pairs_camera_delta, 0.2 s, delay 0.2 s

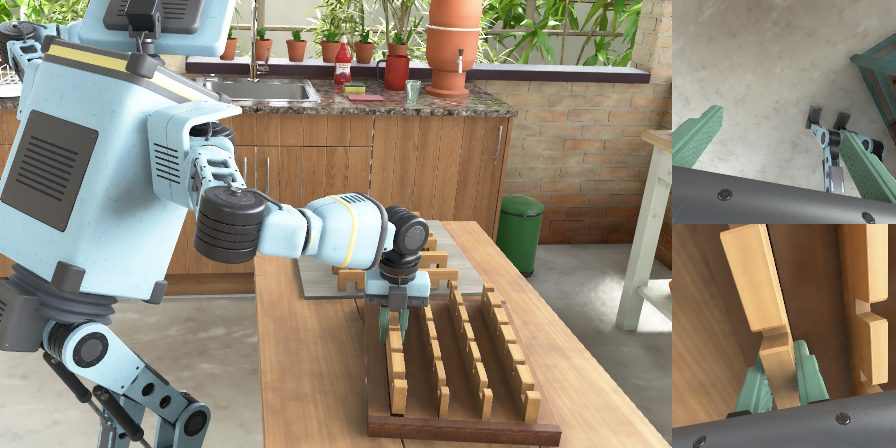R 102 201 1257, -5 92 40, 100 5 0, 20. L -559 -322 2003, -5 93 37, 77 27 -58, 110. Base. Camera 706, 5 -93 -37

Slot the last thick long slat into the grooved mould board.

R: position x=-1 y=+8 z=+0 rotation rx=+0.0 ry=+0.1 rz=-0.1 grip=-20 | L: position x=+0 y=+0 z=+0
